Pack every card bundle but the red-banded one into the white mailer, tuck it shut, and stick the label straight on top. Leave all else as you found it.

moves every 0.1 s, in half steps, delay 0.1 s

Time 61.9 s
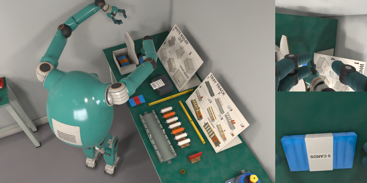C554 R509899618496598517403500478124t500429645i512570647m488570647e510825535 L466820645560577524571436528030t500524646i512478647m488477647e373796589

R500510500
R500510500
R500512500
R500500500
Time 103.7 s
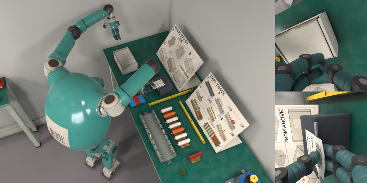C554 R518884538581541541463591481000t500490646i512506647m488506647e513799509 L456853631524595478507521598000t500506645i512496646m488497646e385808597

Rt500506496i500495497m500496497
Rt500508496i500494497m500494497
R499498499m500495498 L500500500
R499486499i500496498
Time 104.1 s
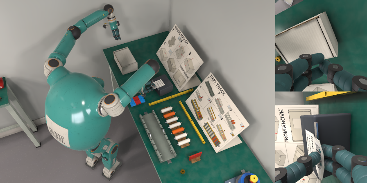C554 R518884538581541541463591481000t500491645i512505646m488505646e513799509 L456853632524595478507521598000t500506645i512496646m488497646e385808597

R497472497
R494458497501500499500
R494450497
R493438496
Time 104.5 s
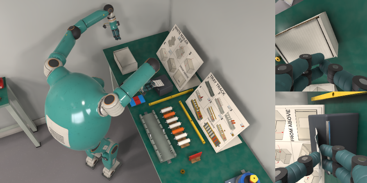C554 R517876538582540541464591482000t500492644i512505646m488505646e513792507 L456853631524595478507521598000t500506645i512496646m488497646e385808597

R486430500
R468438525497500503500
R451456552497502506500
R439476574496502507500e453480533
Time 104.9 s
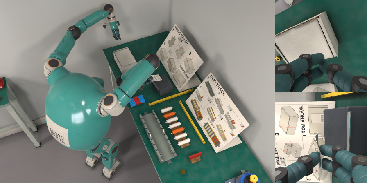C554 R509863545581543540461590481000t500492644i512505646m488505646e510782506 L456853631524595478507521598000t500506645i512496646m488497646e385808597

R432488584496502507500
R429490584497502509500
R428488583497502509500
R429478581496502507500
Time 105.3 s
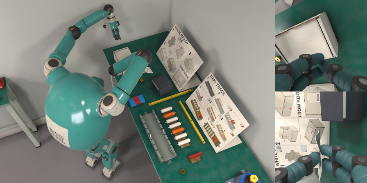C554 R496861561579548537456588479000t500492644i512505646m488505646e499782515 L456854632524595478507521598000t500506645i512496646m488497646e385808597

R428474580496502507500
R428474580499500507500
R429480581497500506500e433508530
R430496583497500506500e426522535
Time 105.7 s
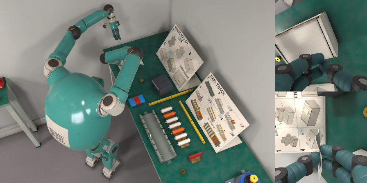C554 R479855581577554534451584478000t500492644i512505646m488505646e485783522 L456853632524595478507521598000t500506645i512496646m488497646e385808597

R430512583499500504500e425540534
R433530583499500504500e420558532
R440536578500500506500e419562525 L504498498
R458552557 L515506487500498500500
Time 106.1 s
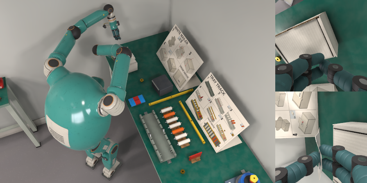C554 R465862598575557532448582477000t500492644i512505646m488505646e468794529 L456854631524595478507521598000t500506645i512496646m488497646e385808597

R478562532 L533514473
R490556510 L557520457500496500500
R492546500 L570524445500494500500
R490534496 L562522451500494500500
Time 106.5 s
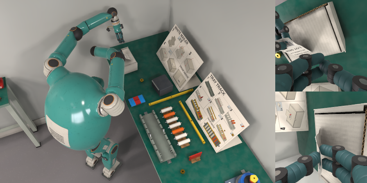C554 R463872601575557533448582477000t500492644i512505646m488505646e461805530 L467857623524595479504521598000t500506645i512496646m488497646e390810596

R493526496 L544516465500496500500
R494516497 L522508482
hold
L500500500
